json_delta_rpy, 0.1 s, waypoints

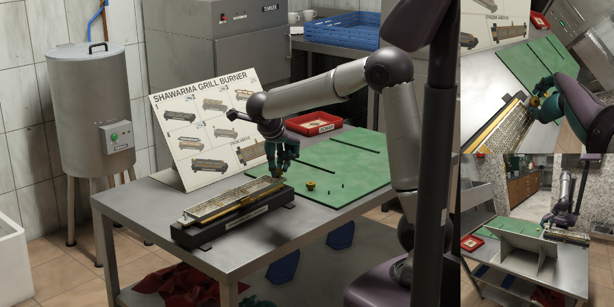R 539 3 91, -1 1 -100, 39 -92 -1, 31, tips 15 24 124, 24 70 125, 6 70 125, -10 40 66, -21 39 60. Base. Camera -673 1021 751, 76 -54 -36, -59 -80 -5

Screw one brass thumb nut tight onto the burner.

{"arm": {"position": {"x": -1.1, "y": 0.2, "z": 1.3}, "rotation": {"roll": -0.3, "pitch": -0.2, "yaw": 50.3}, "thumb": {"thumb_x": -0.1, "thumb_y": 0.1, "thumb_z": 0.0}, "index": {"index_x": -0.1, "index_y": 0.0, "index_z": 0.0}, "middle": {"middle_x": 0.0, "middle_y": -0.1, "middle_z": 0.1}, "ring": {"ring_x": 0.0, "ring_y": 0.0, "ring_z": -0.2}, "little": {"little_x": 0.7, "little_y": -0.1, "little_z": -0.4}}, "base": {"forward": -0.1, "left": 0.5, "turn_left": 0.0}}
